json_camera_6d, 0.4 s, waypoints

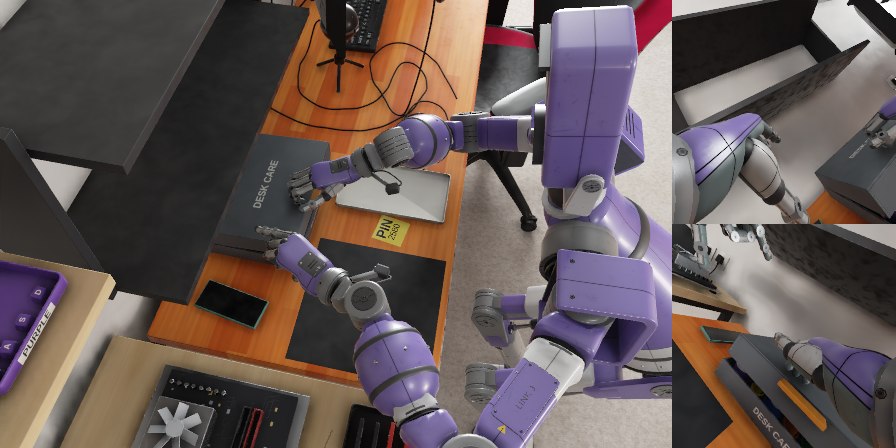R -49 -43 1302, -39 58 72, -91 -11 -40, 0, tips 64 96 80, 23 81 105, 4 84 111, -13 78 106. L -106 55 1086, -55 5 83, 56 76 33, 72, tips 15 12 123, 15 -106 124, 7 -43 74, -10 -40 66. Base. Camera 1128, -1 -57 -82
{"right": {"position": [-0.049, -0.043, 1.302], "rotation": [0.156, 0.806, -0.570, -0.909, -0.109, -0.403], "gripper": 0.000, "thumb": [0.064, 0.096, 0.080], "index": [0.023, 0.081, 0.105], "middle": [0.004, 0.084, 0.111], "ring": [-0.013, 0.078, 0.106]}, "left": {"position": [-0.106, 0.055, 1.086], "rotation": [0.616, -0.647, 0.449, 0.559, 0.761, 0.329], "gripper": 0.072, "thumb": [0.015, 0.012, 0.123], "index": [0.015, -0.106, 0.124], "middle": [0.007, -0.043, 0.074], "ring": [-0.010, -0.040, 0.066]}, "base": [0.000, 0.000, 0.000]}

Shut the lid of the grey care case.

{"right": {"position": [-0.047, -0.037, 1.309], "rotation": [0.156, 0.804, -0.573, -0.912, -0.106, -0.397], "gripper": 0.000, "thumb": [0.064, 0.096, 0.079], "index": [0.023, 0.081, 0.105], "middle": [0.005, 0.084, 0.111], "ring": [-0.013, 0.078, 0.106]}, "left": {"position": [-0.106, 0.055, 1.086], "rotation": [0.616, -0.647, 0.449, 0.559, 0.761, 0.329], "gripper": 0.072, "thumb": [0.015, 0.012, 0.123], "index": [0.015, -0.106, 0.124], "middle": [0.007, -0.043, 0.074], "ring": [-0.010, -0.040, 0.066]}, "base": [0.000, 0.000, 0.000]}
